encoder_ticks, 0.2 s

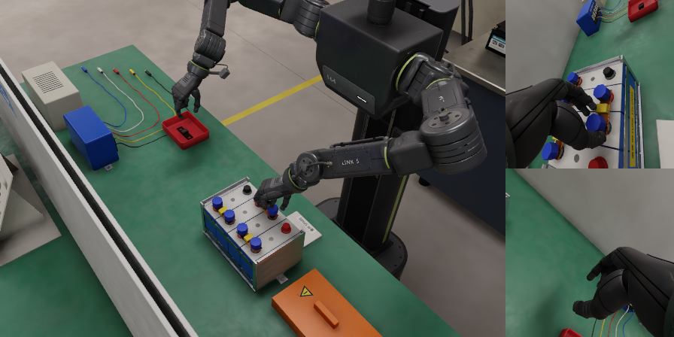R joints 113 77 -121 129 -124 59 -118, 467 -285 217, 0 0 -100, 100 1 0, 22, tips 12 15 105, 13 63 105, 5 36 62, -8 34 55, -18 33 50. L joints 115 42 -138 120 65 -23 41, 457 100 161, -2 1 -100, -62 78 2, 32, tips 12 -17 105, 20 -62 106, 5 -61 106, -9 -34 55, -18 -33 50. Torso joints 710. Base. Camera 959 684 1055, -42 -57 -71, -80 60 0
3338,2919,670,3515,637,2719,709,22,12,15,105,13,63,105,5,36,62,-8,34,55,-18,33,50,3362,2521,483,3419,2784,1787,2519,32,12,-17,105,20,-62,106,5,-61,106,-9,-34,55,-18,-33,50,710,0,0,2048

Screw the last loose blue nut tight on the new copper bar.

3337,2919,670,3514,636,2718,708,22,12,15,105,12,63,105,5,36,62,-8,34,56,-17,33,49,3233,2546,650,3491,2548,1446,2973,32,12,-17,105,20,-62,106,5,-61,106,-9,-34,55,-18,-33,49,710,0,0,2048
